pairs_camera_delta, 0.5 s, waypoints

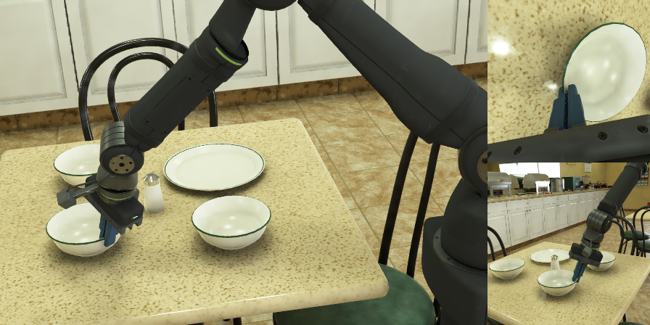R -250 137 1488, -22 72 66, -68 -60 42, 2. Camera 1565, -5 -89 -46

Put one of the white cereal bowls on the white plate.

position x=+27 y=-106 z=-6 rotation rx=+0.4 ry=+5.3 rz=+3.0 grip=-2
